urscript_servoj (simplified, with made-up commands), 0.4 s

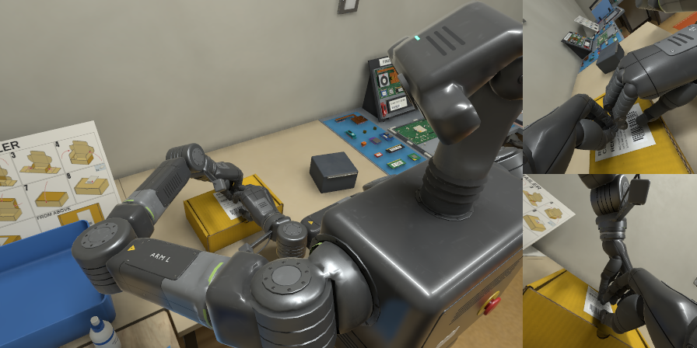R joints 45 12 -88 106 -40 -93 87, 459 44 875, 71 -1 -70, 70 -2 71, 16, tips 15 31 124, 21 62 125, 4 62 125, -12 62 122, -27 65 109. L joints 73 32 -82 83 99 -51 -40, 508 43 866, 2 -7 -100, -16 99 -7, 0, tips 13 -46 123, 22 -50 125, 4 -51 125, -12 -51 122, -28 -53 109. Torso joints 292. Base. Camera -134 380 1566, 63 -43 -65, -54 -84 2
right: servoj([0.7809, 0.2055, -1.5440, 1.8427, -0.6941, -1.6248, 1.5151])
right: rq_move(213)
right: set_thumb([0.015, 0.031, 0.124])
right: set_index([0.021, 0.062, 0.125])
right: set_middle([0.004, 0.062, 0.125])
right: set_ring([-0.012, 0.062, 0.122])
right: set_little([-0.027, 0.065, 0.109])
left: servoj([1.2787, 0.5628, -1.4272, 1.4517, 1.7289, -0.8988, -0.7057])
left: rq_move(255)
left: set_thumb([0.013, -0.046, 0.123])
left: set_index([0.022, -0.050, 0.125])
left: set_middle([0.004, -0.051, 0.125])
left: set_ring([-0.012, -0.051, 0.122])
left: set_little([-0.028, -0.053, 0.109])
set_torso([0.292])
set_base([0.000, 0.000, 0.0000])

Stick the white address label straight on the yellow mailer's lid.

right: servoj([0.8526, 0.3685, -1.4670, 2.0606, -0.4947, -1.5828, 1.4033])
right: rq_move(70)
right: set_thumb([0.014, -0.012, 0.121])
right: set_index([0.021, 0.079, 0.125])
right: set_middle([0.004, 0.078, 0.125])
right: set_ring([-0.012, 0.075, 0.122])
right: set_little([-0.027, 0.079, 0.109])
left: servoj([1.3049, 0.7116, -1.3850, 1.5855, 1.7400, -0.8997, -0.6257])
left: rq_move(207)
left: set_thumb([0.015, -0.023, 0.125])
left: set_index([0.023, -0.071, 0.126])
left: set_middle([0.004, -0.074, 0.127])
left: set_ring([-0.012, -0.072, 0.123])
left: set_little([-0.029, -0.073, 0.110])
set_base([0.000, 0.000, 0.0002])
